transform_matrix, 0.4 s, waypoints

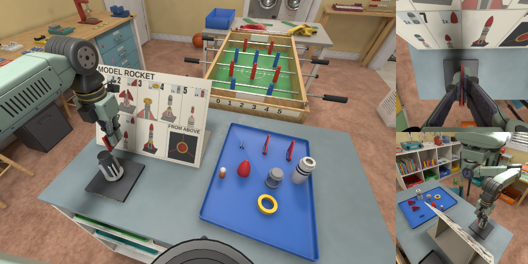R 598 280 151, 1 0 -100, -23 -97 0, 3. Base. Head 3 45. Camera 237 5 550, 70 4 -71, 6 -100 0
matrix: 0.973 -0.231 0.014 0.598 -0.231 -0.973 0.000 0.280 0.014 -0.003 -1.000 0.151; gripper: 0.003
base: 0.000 0.000 0.000
head: 0.058 0.787

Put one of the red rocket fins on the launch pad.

matrix: 0.973 -0.231 0.016 0.597 -0.231 -0.973 0.003 0.284 0.015 -0.006 -1.000 0.132; gripper: 0.000
head: 0.056 0.786
